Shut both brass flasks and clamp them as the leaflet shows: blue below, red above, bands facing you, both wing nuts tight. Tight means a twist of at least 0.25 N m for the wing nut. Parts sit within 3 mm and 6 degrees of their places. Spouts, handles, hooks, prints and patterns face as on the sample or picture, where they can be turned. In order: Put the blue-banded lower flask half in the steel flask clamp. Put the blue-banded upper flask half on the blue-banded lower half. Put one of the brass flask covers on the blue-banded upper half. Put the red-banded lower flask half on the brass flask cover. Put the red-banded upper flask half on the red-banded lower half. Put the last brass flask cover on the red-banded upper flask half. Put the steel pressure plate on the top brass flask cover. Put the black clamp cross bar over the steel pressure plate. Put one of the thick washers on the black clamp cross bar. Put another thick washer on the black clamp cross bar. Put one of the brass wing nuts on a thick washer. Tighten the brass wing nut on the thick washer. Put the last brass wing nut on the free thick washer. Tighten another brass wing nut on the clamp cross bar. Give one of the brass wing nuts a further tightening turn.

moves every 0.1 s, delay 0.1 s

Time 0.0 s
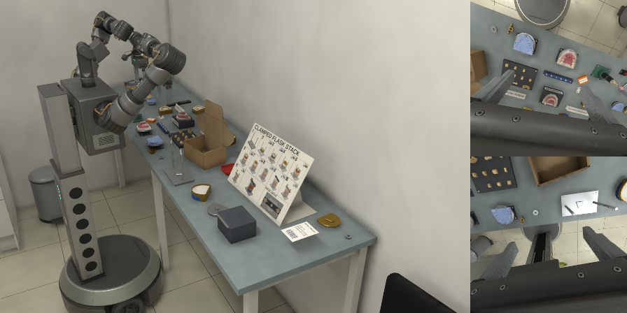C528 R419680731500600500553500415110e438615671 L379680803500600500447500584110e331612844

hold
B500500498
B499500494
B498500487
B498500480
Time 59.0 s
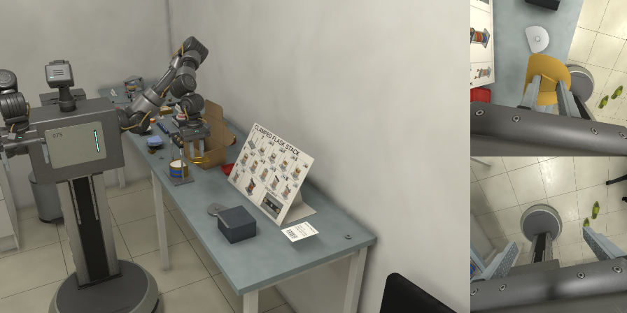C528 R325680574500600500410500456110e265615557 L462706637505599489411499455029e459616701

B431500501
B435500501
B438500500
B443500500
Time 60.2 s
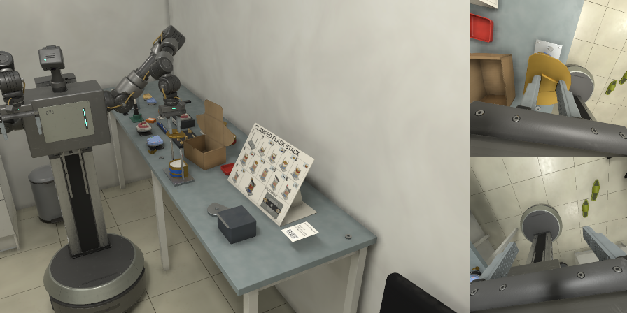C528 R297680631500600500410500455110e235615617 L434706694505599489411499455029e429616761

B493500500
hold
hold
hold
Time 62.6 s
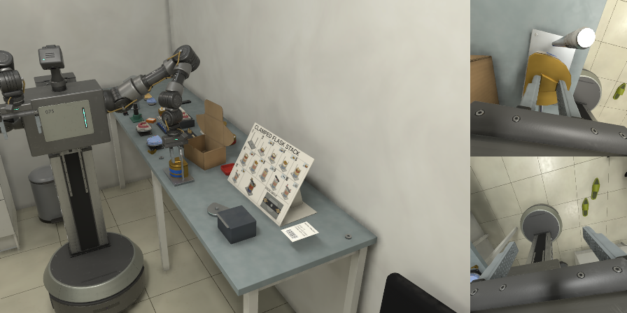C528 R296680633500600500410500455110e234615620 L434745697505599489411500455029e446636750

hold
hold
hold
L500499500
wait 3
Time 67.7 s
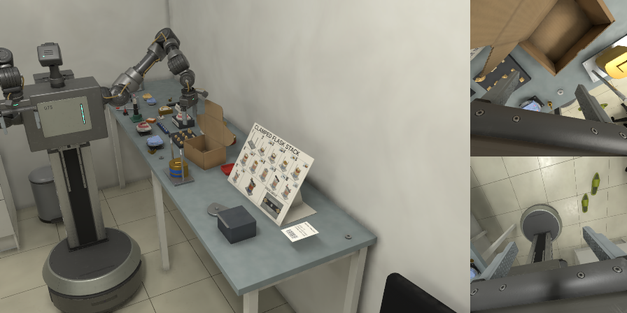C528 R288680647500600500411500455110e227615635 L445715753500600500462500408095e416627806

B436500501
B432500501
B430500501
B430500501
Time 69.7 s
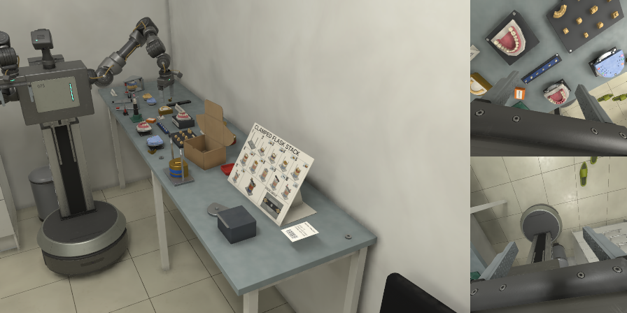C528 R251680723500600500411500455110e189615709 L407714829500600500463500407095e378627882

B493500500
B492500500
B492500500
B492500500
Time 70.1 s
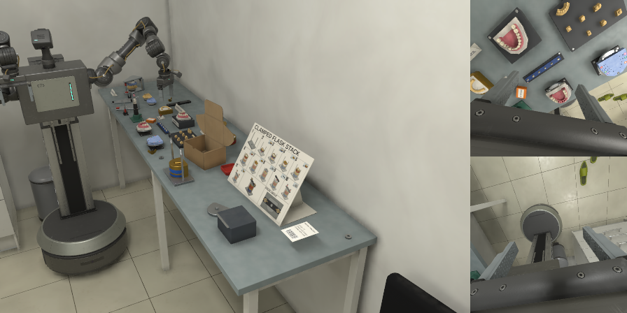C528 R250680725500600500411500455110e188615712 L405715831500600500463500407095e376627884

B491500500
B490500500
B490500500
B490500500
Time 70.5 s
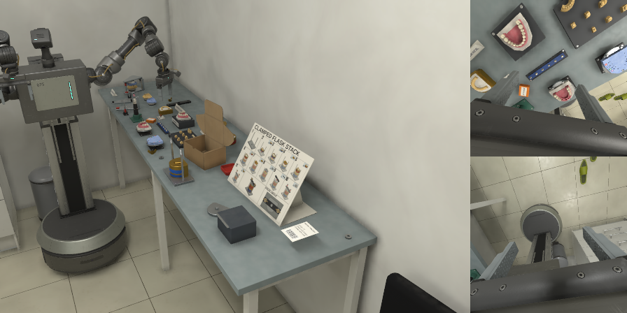C528 R248680729500600500411500455110e186615715 L404715835500600500463500407095e375627887

B490500500
B489500501
B489500501
B489500500
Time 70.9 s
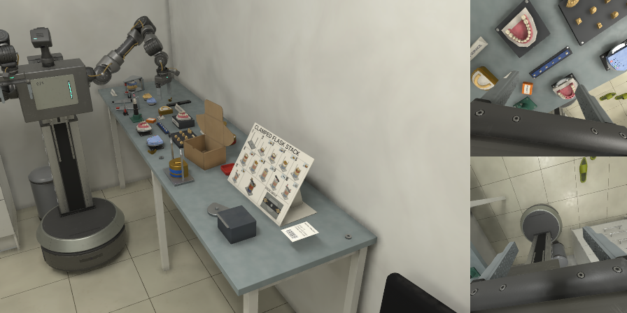C528 R246680733500600500411500455110e184615719 L402714839500600500463500407095e373627891

B489500500
B489500500
B489500500
B490500500
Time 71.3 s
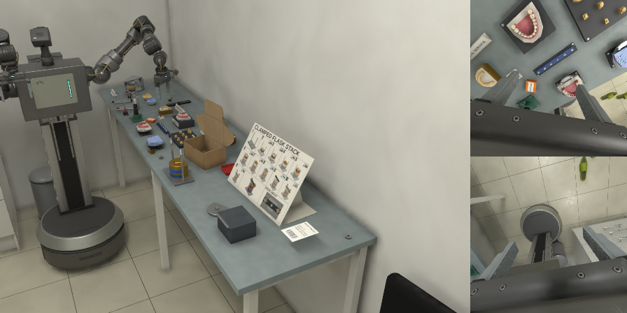C528 R244680737500600500411500455110e182615723 L399714843500600500463500407095e370627896

B490500500
B490500500
B491500500
B492500500
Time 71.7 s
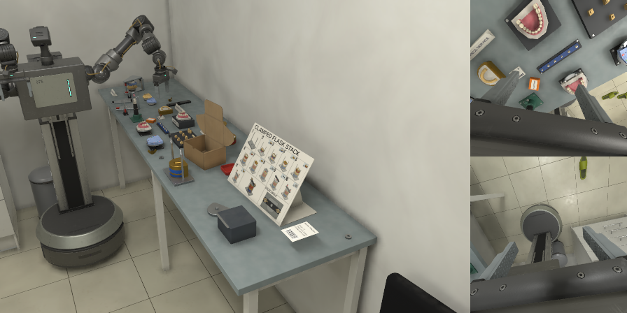C528 R242680741500600500411500455110e180615727 L398715847500600500463500407095e368627900

B492500500
B493500500
B494500500
B495500500
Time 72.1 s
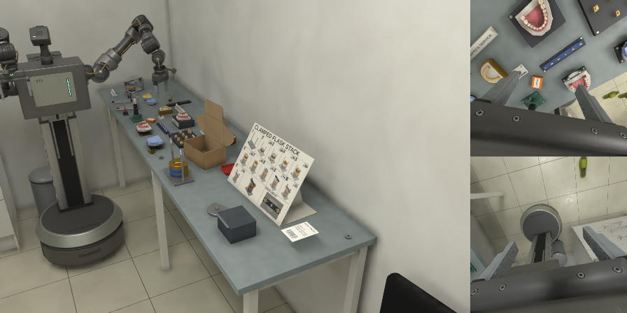C528 R241680744500600500411500455110e179615730 L396714850500600500463500407095e367627903

B495500500
B496500500
B497500500
hold
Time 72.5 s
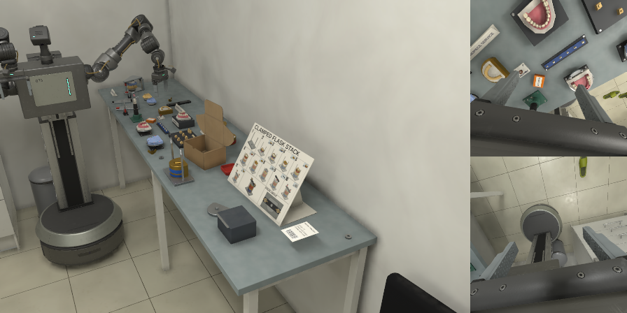C528 R240680745500600500411500455110e178615732 L395714852500600500463500407095e366627904

hold
hold
hold
hold
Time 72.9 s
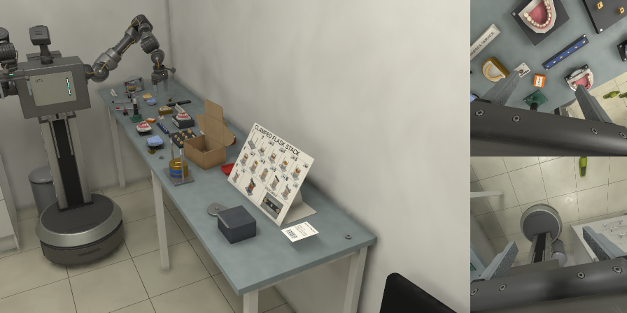C528 R239680746500600500411500455110e178615732 L395714852500600500463500407095e366627905

hold
hold
hold
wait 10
L499504509500496500500
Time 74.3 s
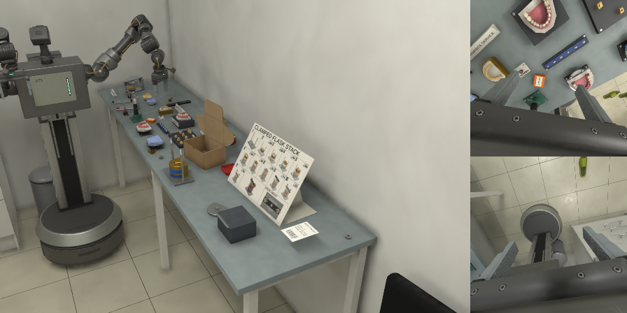C528 R239680746500600500411500455110e178615732 L395714852500600500463500407095e366627905

L497509519500491500500
L496514531500486500500
L495516538500484500500
L495518541500482500500
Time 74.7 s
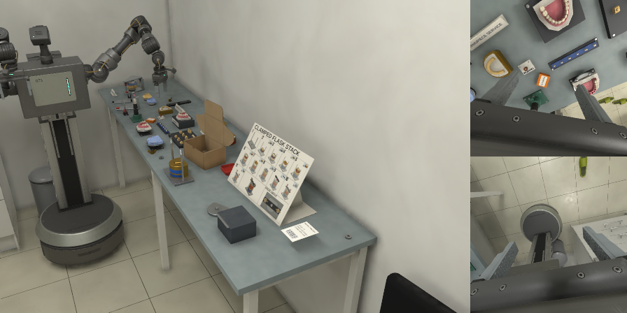C528 R239680746500600500411500455110e178615732 L394719861500600500476500403095e364629910

L494518542500481500500
L494518541500481500500
L494518542500481500500
L495519542501481500500
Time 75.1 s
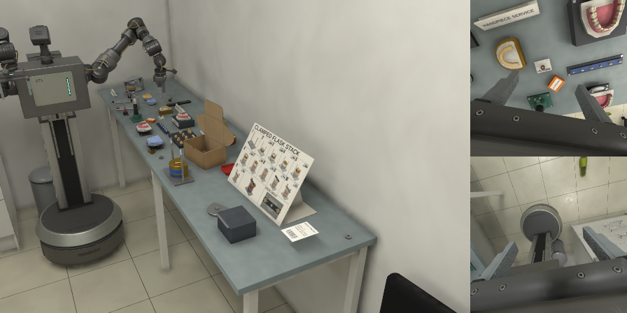C528 R239680746500600500411500455110e178615732 L392726878500600499502499400095e355634921

L495519543501481500500
L495519542501481500500
L495520541500482500500
L495526535500484500500
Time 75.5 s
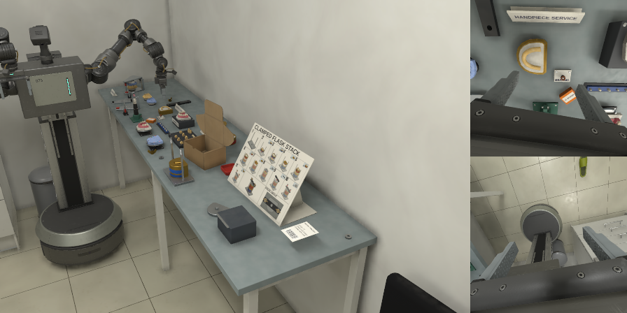C528 R239680746500600500411500455110e178615732 L390734895500600500529500404095e347638929

L496532527501488500500
L498531515501493500500
L500524505
L500513500
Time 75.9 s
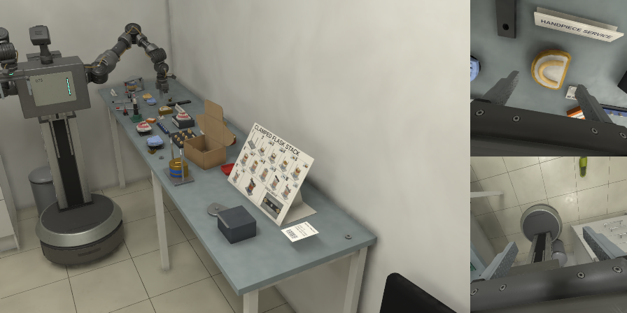C528 R239680746500600500411500455110e178615732 L389746905500600500543500410095e345644934

hold
hold
hold
hold
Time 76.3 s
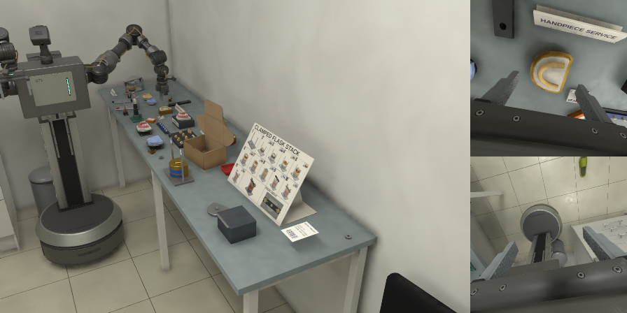C528 R239680746500600500411500455110e178615732 L389748904500600500543500410095e346646934

L501510500
L501521500
L500526499
L500525500
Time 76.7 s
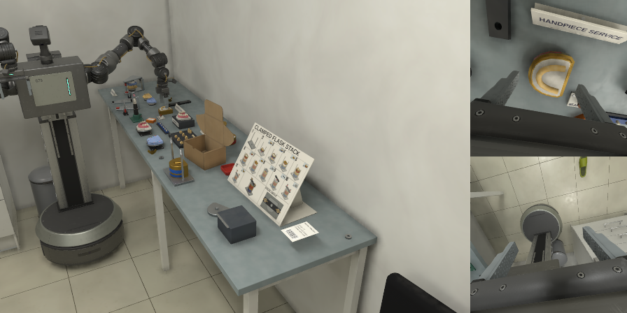C528 R239680746500600500411500455110e178615732 L389754904500600500543500409095e348649935

L500523500
L500519500
L499512500
hold
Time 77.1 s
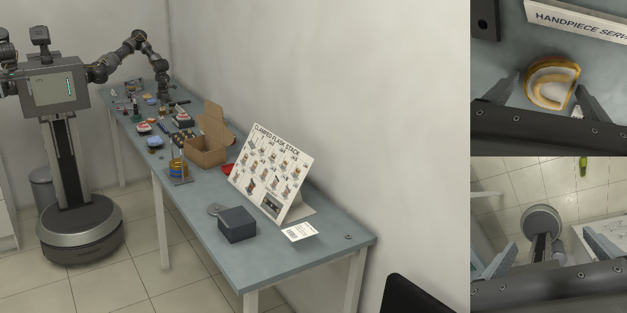C528 R240680746500600500411500455110e178615732 L389762904500600500542500409095e352654935

L500500500
L500499500500500499466
hold
hold
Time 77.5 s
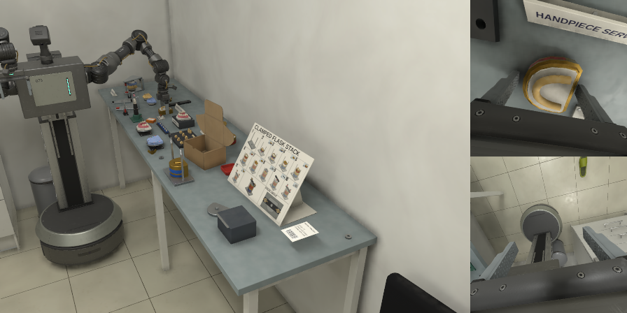C528 R239680746500600500411500455110e178615732 L389763904500600500542500409093e352655935

hold
hold
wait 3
L500487499e495496501
L500473498500499500500
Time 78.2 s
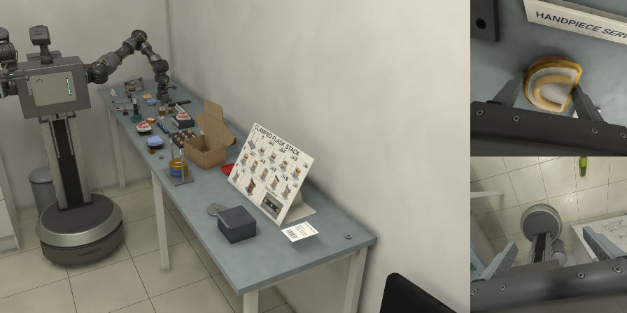C528 R239680746500600500411500455110e178615732 L389763904501600500542500409077e352655935

L501457495500497500500
L500446489500495500500
L502444479500492500500
L504450470500489500500
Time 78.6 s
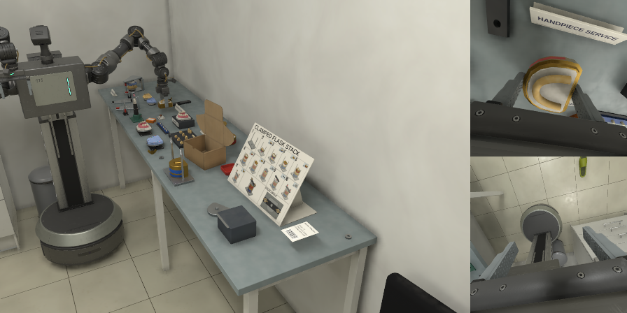C528 R240680746500600500411500455110e178615732 L389748902500600500546500411077e347646934

L506459461499485500500
L507467455499482500500
L507475451500481501500
L506482450500481501500e531498478
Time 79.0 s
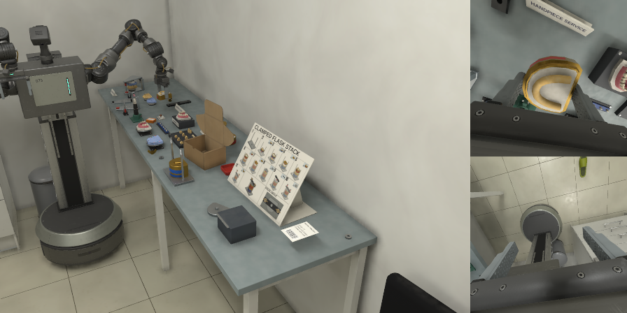C528 R240680746500600500411500455110e178615732 L391731888501600500563500422077e350637927

L506486450499480500500e532502477
L507488450499480499500e530498473
L507488450499480500500e527487464
L507488449499480500500e525486461
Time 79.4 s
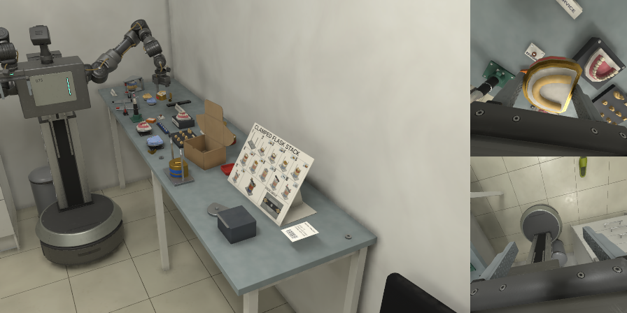C528 R240680746500600500411500455110e178615732 L394725868500600500581500442077e362636917

L507487450500480500500e525490462
L506487450500480500500e524494462
L507488450499480500500e521493460
L507488450499480499500
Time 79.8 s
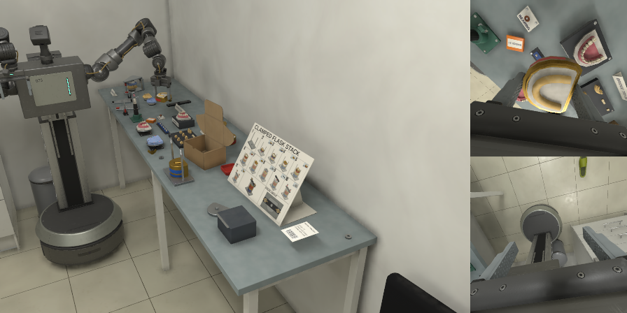C528 R240680746500600500411500455110e178615732 L397720847500600501594501467077e373631901

L507487450499480499500
L506486450499480500500
L507486449499480500500
L507487449500480499500e507491453
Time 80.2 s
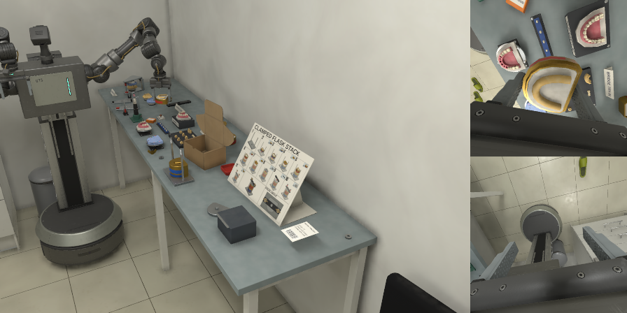C528 R240680746500600500411500455110e178615732 L399716827500600500600500495077e379627883

L507487449500480499500e504492452
L507487450499481500500e501492453
L507486451499481500500
L507487454499482499500
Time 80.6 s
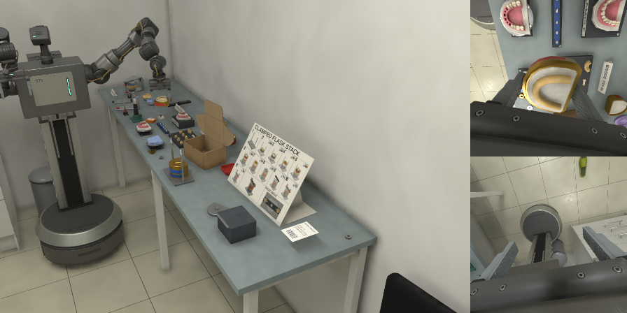C528 R240680746500600500411500455110e178615732 L402712807499600500597500523077e380624863

L505489462500485499500
L503491473500489499500e499502474
L502494486500494500500e501503487
L501497496499497500500e501501497
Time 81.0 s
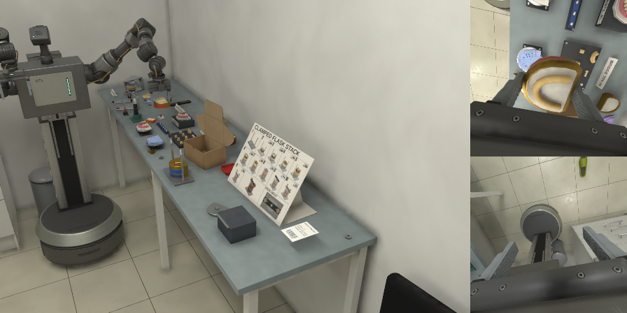C528 R240680745500600500411500455110e178615732 L404708791500600501590500543077e379623848

hold
hold
hold
hold
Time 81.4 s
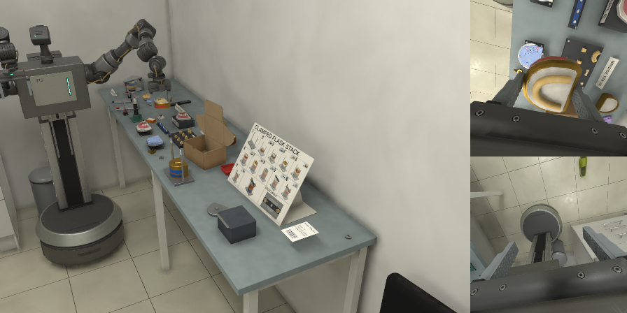C528 R240680746500600500411500455110e178615732 L404708790500600500589500546077e380623847

hold
B505500500
B514500500
B525500500
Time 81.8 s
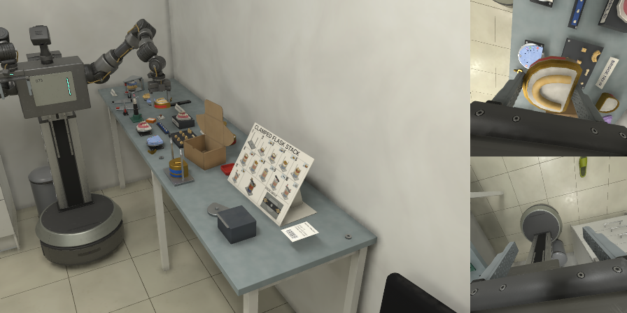C528 R240680745500600500411500455110e178615731 L404708789500600500589500545077e380623847

B535500499
B544500499
L501499497 B552500499
B558500499
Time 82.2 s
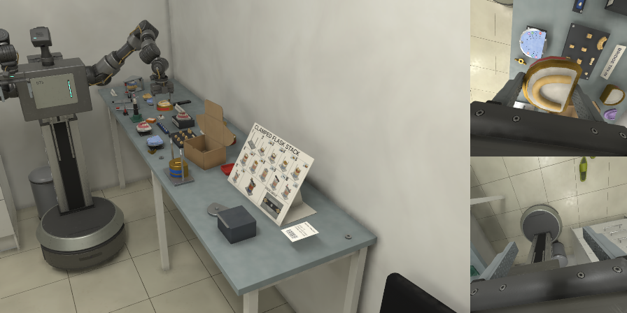C528 R246680733500600500411500455110e184615720 L410708777500600500589500545077e386623834

B563500499
B568500499
B570500499
B571500498
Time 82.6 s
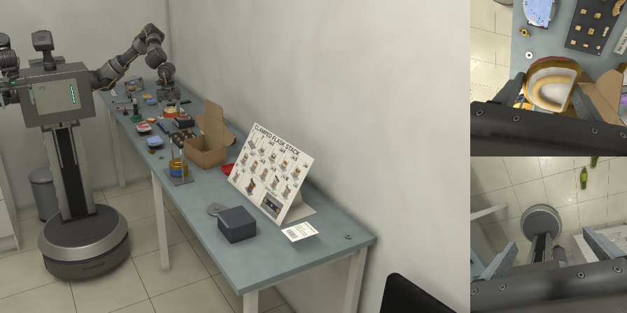C528 R257680710500600500411500455110e196615696 L422708753500600500589500545077e398623811

B568500498
B566500499
B563500499
B557500499
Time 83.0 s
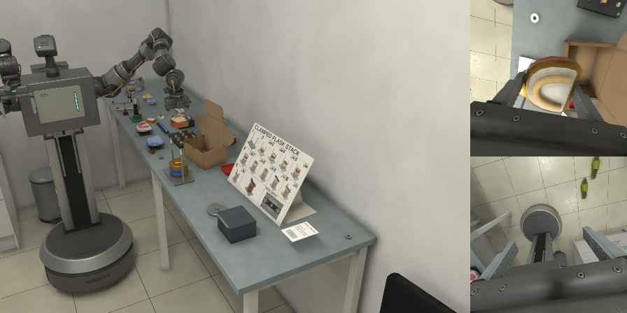C528 R270680683500600500411500455110e208615670 L435708726500600500589500545077e411623784

B550500499
B541500499
B533500499
B522500500
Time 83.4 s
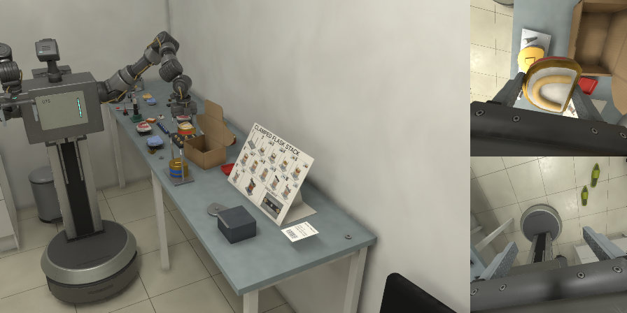C528 R280680663500600500410500456110e218615651 L445708706500600500590500545077e421623764

B512500500
hold
hold
hold
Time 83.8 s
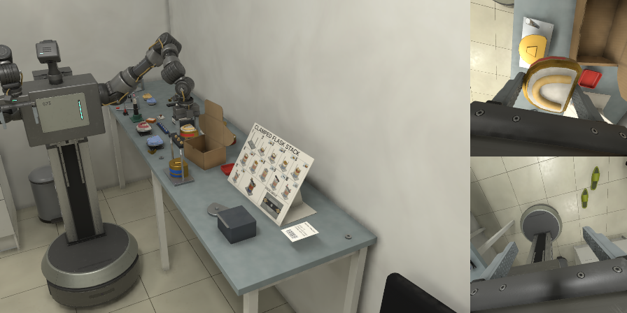C528 R283680658500600500410500456110e220615646 L448708700500600500590500544077e424623758

hold
hold
L493506497
L486514497
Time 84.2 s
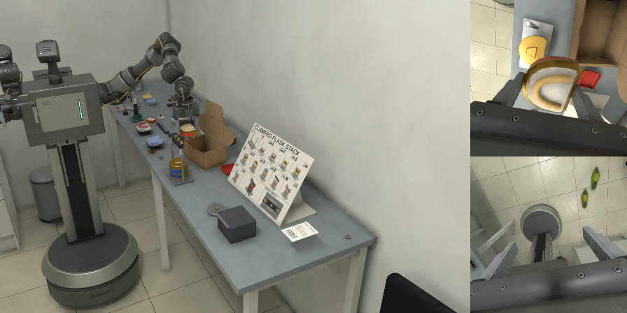C528 R282680659500600500410500456110e220615646 L448708701500600500590500544077e424623758

L478524496
L475530494500499500500
L475537493
L479540494
